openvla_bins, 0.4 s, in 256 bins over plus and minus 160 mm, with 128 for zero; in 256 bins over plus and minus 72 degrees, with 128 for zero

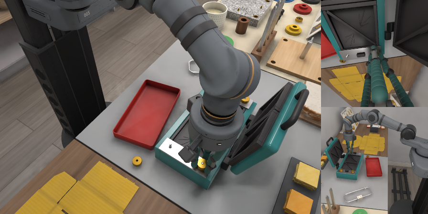R 105 138 616, -1 64 77, 100 -2 2, 25. Base. Camera 647, 1 -64 -77

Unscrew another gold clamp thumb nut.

128 128 128 128 128 128 80 128 128 128
